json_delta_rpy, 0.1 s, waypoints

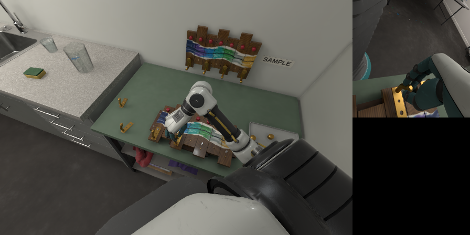R 323 -209 111, 1 0 -100, 3 100 0, 7, tips 15 35 124, 24 56 126, 6 58 126, -10 43 55, -22 41 51. Base. Head -31 54. Camera 53 -43 685, 50 -30 -81, -52 -85 0

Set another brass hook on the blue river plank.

{"arm": {"position": {"x": 0.2, "y": -0.6, "z": -5.2}, "rotation": {"roll": 1.3, "pitch": 0.3, "yaw": 0.2}, "grip": 0.00, "thumb": {"thumb_x": 0.5, "thumb_y": 10.8, "thumb_z": -3.6}, "index": {"index_x": -1.3, "index_y": -4.7, "index_z": -1.3}, "middle": {"middle_x": 0.4, "middle_y": -5.3, "middle_z": -2.0}, "ring": {"ring_x": -0.1, "ring_y": 0.3, "ring_z": -0.3}, "little": {"little_x": 0.4, "little_y": 0.0, "little_z": 0.1}}, "base": {"forward": 0.0, "left": 0.1, "turn_left": 0.0}, "head": {"pan": 0.4, "tilt": 0.0}}
